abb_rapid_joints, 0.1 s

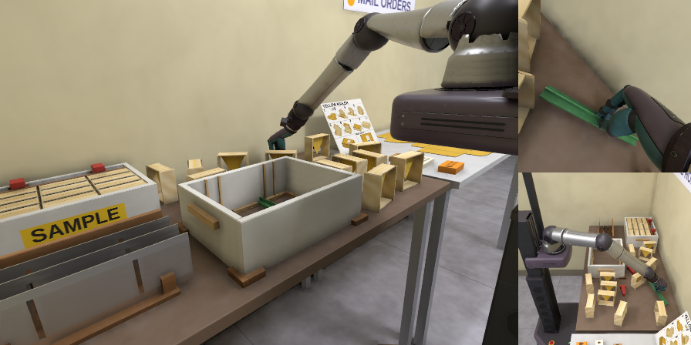R joints 25 83 23 51 6 17 -49, 751 -109 818, 0 0 -100, 96 27 0, 0, tips 14 39 124, 24 50 126, 5 52 125, -10 41 58, -22 41 53. Torso joints 795. Base. Camera -129 680 1145, 75 -59 -31, -63 -78 -5
MoveAbsJ [25.1,83.3,23.1,51.4,6.2,17.5,-49.3], vmax, fine, tool0;
g_MoveTo 0.0;
Set_thumb [14.3,38.5,124.3];
Set_index [23.6,50.5,125.8];
Set_middle [5.5,51.9,124.7];
Set_ring [-9.8,40.5,58.0];
Set_little [-21.6,40.6,52.8];
Set_torso [795.1];
Set_base [0.0,0.0,0.0];

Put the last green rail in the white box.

MoveAbsJ [25.2,74.4,21.7,56.9,6.7,20.1,-46.0], vmax, fine, tool0;
Set_thumb [17.7,61.5,115.5];
Set_index [20.3,39.2,121.6];
Set_middle [5.2,44.3,120.9];
Set_ring [-9.9,41.1,56.9];
Set_little [-21.4,41.1,51.9];
